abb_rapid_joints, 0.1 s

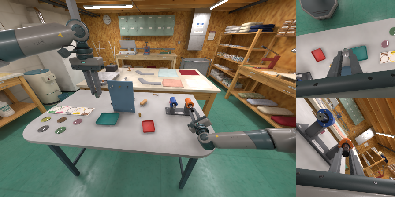R joints 85 44 -123 111 -29 -75 -103, 765 -256 115, 100 2 0, 1 -69 72, 21. L joints 126 50 -102 98 -65 102 -133, 564 327 347, 0 0 -100, 1 100 0, 21. Torso joints 659. Base. Camera 146 10 586, 84 10 -53, 11 -99 0
T_ROB_R: MoveAbsJ [84.6,44.5,-122.8,111.0,-28.8,-74.9,-103.0], vmax, fine, tool0;
T_ROB_R: g_MoveTo 20.8;
T_ROB_L: MoveAbsJ [125.8,50.2,-102.4,97.6,-65.4,102.1,-132.8], vmax, fine, tool0;
T_ROB_L: g_MoveTo 20.8;
Set_torso [659.0];
Set_base [0.0,0.0,0.0];

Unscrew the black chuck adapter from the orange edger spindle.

T_ROB_R: MoveAbsJ [91.8,40.1,-134.3,111.3,-26.4,-79.3,-131.6], vmax, fine, tool0;
T_ROB_R: g_MoveTo 0.0;
T_ROB_L: MoveAbsJ [125.8,50.3,-102.4,97.9,-65.4,102.0,-132.7], vmax, fine, tool0;
T_ROB_L: g_MoveTo 0.0;
Set_torso [660.1];
Set_base [-0.1,0.0,0.0];
